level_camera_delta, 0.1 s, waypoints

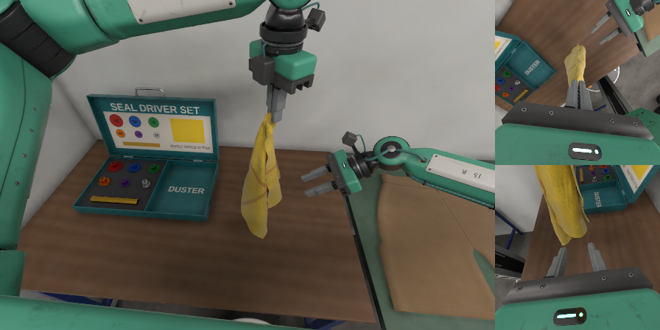R 167 474 360, -82 57 0, 0 0 100, 40. L 53 241 357, 0 100 0, 58 -1 -81, 2. Base. Head 5 47. Camera 681, 0 74 68, 100 0 0

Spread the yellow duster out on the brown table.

R501500500 L501499500500500500498 B501500500 E501500
